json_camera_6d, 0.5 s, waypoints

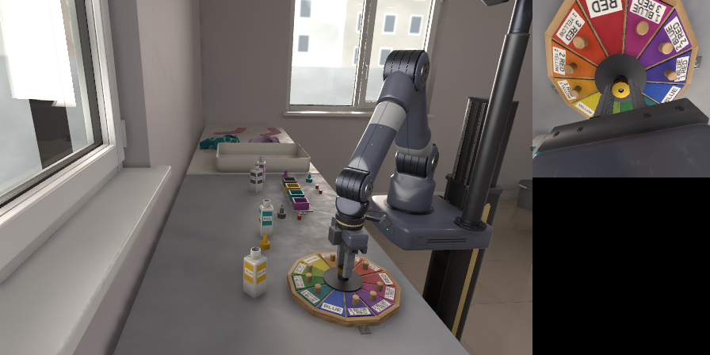R 196 229 832, -3 95 32, 20 32 -93, 28. Base. Camera 531, 3 -95 -32
{"arm": {"position": [0.196, 0.229, 0.832], "rotation": [0.979, -0.033, 0.199, 0.199, 0.319, -0.927], "gripper": 0.028}, "base": [0.000, 0.000, 0.000]}

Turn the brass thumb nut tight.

{"arm": {"position": [0.196, 0.229, 0.832], "rotation": [0.597, 0.276, -0.753, -0.802, 0.168, -0.574], "gripper": 0.000}, "base": [-0.001, -0.001, 0.000]}
